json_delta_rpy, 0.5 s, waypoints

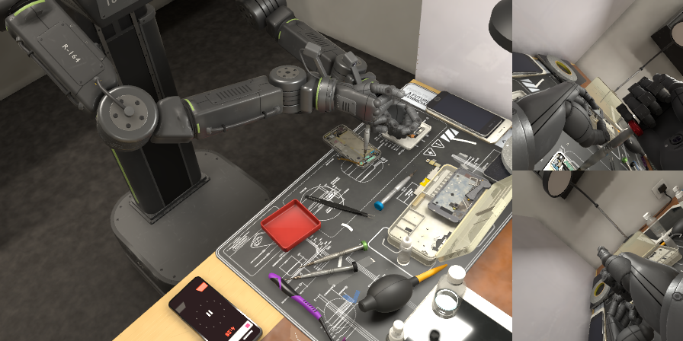R 568 198 163, 40 92 -1, 92 -40 -2, 0, tips 45 84 65, 19 39 47, 4 37 44, -10 35 39, -24 37 53. L 583 164 85, 58 -82 0, -82 -58 0, 12, tips 14 -22 91, 14 -57 91, 5 -36 62, -8 -34 55, -18 -33 50. Base. Camera 937 -415 763, -53 39 -75, 69 72 -11

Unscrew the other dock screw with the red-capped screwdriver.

{"right": {"position": {"x": 0.1, "y": 0.0, "z": 0.0}, "thumb": {"thumb_x": 0.0, "thumb_y": -0.3, "thumb_z": 0.4}, "index": {"index_x": 0.2, "index_y": 1.5, "index_z": -1.0}, "middle": {"middle_x": 0.0, "middle_y": 1.7, "middle_z": -0.9}, "ring": {"ring_x": -0.1, "ring_y": 1.2, "ring_z": -0.8}, "little": {"little_x": -0.3, "little_y": 0.9, "little_z": -0.7}}, "left": {"position": {"x": 18.5, "y": -13.1, "z": 1.1}, "thumb": {"thumb_x": 0.0, "thumb_y": -0.3, "thumb_z": -0.1}, "index": {"index_x": 0.0, "index_y": -0.6, "index_z": 0.1}, "middle": {"middle_x": 0.0, "middle_y": 0.0, "middle_z": 0.1}, "ring": {"ring_x": 0.0, "ring_y": 0.0, "ring_z": 0.2}, "little": {"little_x": 0.3, "little_y": 0.0, "little_z": 0.0}}, "base": {"forward": 0.1, "left": 0.0, "turn_left": 0.0}}
